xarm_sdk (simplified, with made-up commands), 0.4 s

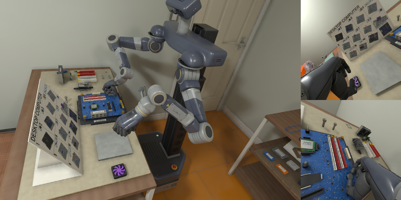R 401 -153 35, 0 0 -100, 70 -72 0, 8, tips 17 30 107, 18 62 108, 7 44 65, -10 42 57, -22 41 52. L 433 350 182, 0 0 -100, -100 1 0, 10, tips 18 -29 107, 17 -64 108, 6 -44 74, -10 -40 66, -22 -39 59. Base. Camera 617 903 797, -37 -73 -58, -92 36 14
right.set_servo_cartesian([401.4, -153.3, 35.2, 179.8, -0.1, 44.2])
right.set_gripper_position(73)
right.move_thumb(17.3, 29.9, 106.6)
right.move_index(18.4, 61.9, 107.7)
right.move_middle(6.5, 44.4, 65.1)
right.move_ring(-9.7, 42.1, 57.2)
right.move_little(-21.7, 40.9, 52.4)
left.set_servo_cartesian([433.1, 350.3, 181.7, -179.9, 0.0, -90.4])
left.set_gripper_position(86)
left.move_thumb(17.8, -29.4, 106.6)
left.move_index(17.5, -64.4, 108.2)
left.move_middle(6.5, -43.8, 74.2)
left.move_ring(-9.9, -39.9, 65.9)
left.move_little(-21.6, -38.8, 59.3)
base.move(0.0, 0.0, 0.0)

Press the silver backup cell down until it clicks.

right.set_servo_cartesian([401.6, -153.3, 40.5, 179.8, -0.1, 44.2])
right.set_gripper_position(95)
right.move_thumb(17.3, 28.5, 106.7)
right.move_index(18.3, 64.1, 107.7)
right.move_middle(6.5, 44.4, 67.1)
right.move_ring(-9.7, 42.1, 59.2)
right.move_little(-21.7, 40.9, 54.4)
left.set_servo_cartesian([432.9, 350.1, 181.9, -179.9, 0.1, -90.5])
left.set_gripper_position(88)
left.move_thumb(17.7, -29.4, 106.6)
left.move_index(17.3, -64.1, 108.1)
left.move_middle(6.5, -43.9, 74.5)
left.move_ring(-10.0, -39.8, 65.6)
left.move_little(-21.4, -38.8, 59.3)
base.move(0.0, -0.1, 0.0)
